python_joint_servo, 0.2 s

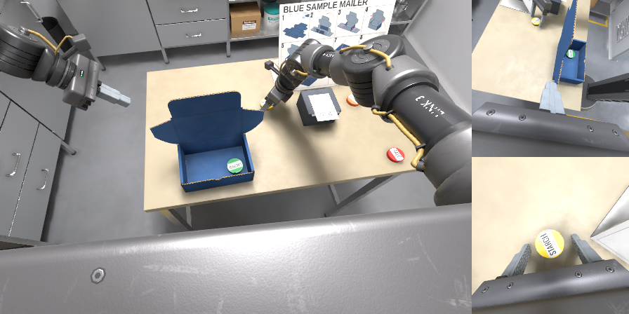R joints 73 10 -124 37 -31 20 -96, 695 -191 869, 22 26 -94, 77 -64 1, 80. L joints 90 54 -98 102 -50 20 -122, 530 236 1119, 5 -62 -79, -100 -8 0, 0. Torso joints 902. Base. Head -6 63. Camera 113 -6 1578, 45 -4 -89, -10 -100 0
right.servo_j([1.272, 0.180, -2.173, 0.648, -0.548, 0.347, -1.672])
right.gripper.move(0.080)
left.servo_j([1.564, 0.939, -1.706, 1.784, -0.881, 0.353, -2.133])
left.gripper.move(0.000)
torso.move(0.902)
base.move(0.000, 0.000, 0.000)
head.move(-0.098, 1.101)

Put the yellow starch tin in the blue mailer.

right.servo_j([1.274, 0.184, -2.169, 0.654, -0.551, 0.341, -1.666])
right.gripper.move(0.047)
